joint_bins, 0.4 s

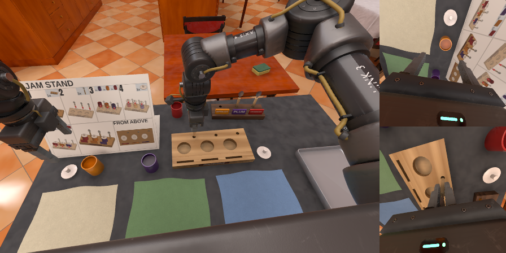R joints 104 9 -112 101 -68 10 93, 491 -71 95, 0 0 -100, 100 -2 0, 11. L joints 136 48 -128 136 -68 19 -100, 390 320 212, 1 0 -100, 100 -3 1, 80. Torso joints 658. Base. Head -7 53. Camera 124 -9 586, 60 -7 -80, -12 -99 0

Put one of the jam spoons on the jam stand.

126 128 127 127 129 126 128 20 128 128 128 128 128 128 128 185 128 128 128 128 128 128
